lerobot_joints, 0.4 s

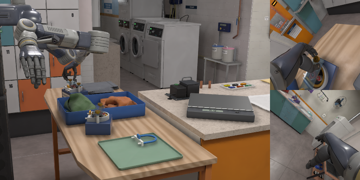R joints 37 90 75 123 -44 -86 -75, 83 -627 425, 0 -34 -94, 14 -93 34, 96, tips 15 -12 123, 21 106 124, 4 106 125, -13 107 122, -28 104 102. L joints 38 58 36 31 -66 -94 104, 342 662 136, 0 0 -100, 94 -34 0, 32, tips 15 -23 124, 24 -70 126, 6 -70 125, -10 -40 66, -22 -39 60. Torso joints 705. Base. Camera 48 -1781 699, 29 92 -26, 95 -30 1
{"right_j1.pos": 36.7, "right_j2.pos": 90.3, "right_j3.pos": 75.4, "right_j4.pos": 122.8, "right_j5.pos": -43.6, "right_j6.pos": -85.6, "right_j7.pos": -75.4, "right_grip.pos": 100, "right_thumb_x.pos": 15.0, "right_thumb_y.pos": -12.0, "right_thumb_z.pos": 123.1, "right_index_x.pos": 21.1, "right_index_y.pos": 105.7, "right_index_z.pos": 124.2, "right_middle_x.pos": 4.0, "right_middle_y.pos": 106.3, "right_middle_z.pos": 125.3, "right_ring_x.pos": -12.5, "right_ring_y.pos": 106.7, "right_ring_z.pos": 121.6, "right_little_x.pos": -28.1, "right_little_y.pos": 104.4, "right_little_z.pos": 102.2, "left_j1.pos": 38.4, "left_j2.pos": 58.4, "left_j3.pos": 35.7, "left_j4.pos": 31.3, "left_j5.pos": -65.5, "left_j6.pos": -94.1, "left_j7.pos": 104.3, "left_grip.pos": 33, "left_thumb_x.pos": 15.1, "left_thumb_y.pos": -23.0, "left_thumb_z.pos": 124.4, "left_index_x.pos": 23.5, "left_index_y.pos": -70.2, "left_index_z.pos": 125.8, "left_middle_x.pos": 6.1, "left_middle_y.pos": -70.1, "left_middle_z.pos": 125.2, "left_ring_x.pos": -9.9, "left_ring_y.pos": -40.0, "left_ring_z.pos": 65.8, "left_little_x.pos": -21.7, "left_little_y.pos": -38.8, "left_little_z.pos": 59.5, "t1.pos": 705.2, "forward.pos": 0.0, "left.pos": 0.0, "turn_left.pos": 0.0}

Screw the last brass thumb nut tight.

{"right_j1.pos": 36.7, "right_j2.pos": 90.3, "right_j3.pos": 75.4, "right_j4.pos": 122.9, "right_j5.pos": -43.6, "right_j6.pos": -85.5, "right_j7.pos": -75.4, "right_grip.pos": 100, "right_thumb_x.pos": 14.9, "right_thumb_y.pos": -12.0, "right_thumb_z.pos": 123.1, "right_index_x.pos": 21.1, "right_index_y.pos": 105.6, "right_index_z.pos": 124.2, "right_middle_x.pos": 3.9, "right_middle_y.pos": 106.3, "right_middle_z.pos": 125.3, "right_ring_x.pos": -12.6, "right_ring_y.pos": 106.7, "right_ring_z.pos": 121.6, "right_little_x.pos": -28.2, "right_little_y.pos": 104.3, "right_little_z.pos": 102.2, "left_j1.pos": 41.1, "left_j2.pos": 62.2, "left_j3.pos": 36.3, "left_j4.pos": 23.6, "left_j5.pos": -65.9, "left_j6.pos": -96.3, "left_j7.pos": 112.7, "left_grip.pos": 33, "left_thumb_x.pos": 15.2, "left_thumb_y.pos": -23.0, "left_thumb_z.pos": 124.4, "left_index_x.pos": 23.5, "left_index_y.pos": -70.1, "left_index_z.pos": 125.8, "left_middle_x.pos": 6.0, "left_middle_y.pos": -69.6, "left_middle_z.pos": 125.2, "left_ring_x.pos": -9.9, "left_ring_y.pos": -40.8, "left_ring_z.pos": 64.8, "left_little_x.pos": -21.5, "left_little_y.pos": -38.7, "left_little_z.pos": 59.5, "t1.pos": 705.2, "forward.pos": 0.0, "left.pos": 0.0, "turn_left.pos": 0.0}
